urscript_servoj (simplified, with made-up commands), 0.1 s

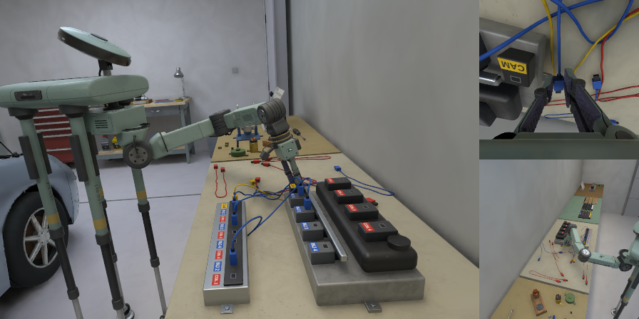R joints -37 102 80 84 94 91 103, 856 -51 68, 30 5 -95, -47 87 -10, 18. Torso joints 591. Base. Camera 977 -1020 447, -29 91 -29, 96 28 -8
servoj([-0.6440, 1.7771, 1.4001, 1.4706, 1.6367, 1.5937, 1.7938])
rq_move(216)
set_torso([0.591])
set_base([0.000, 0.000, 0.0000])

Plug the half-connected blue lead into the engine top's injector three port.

servoj([-0.5971, 1.8407, 1.3879, 1.3773, 1.5927, 1.6860, 1.6685])
rq_move(255)
set_base([0.000, 0.000, -0.0001])
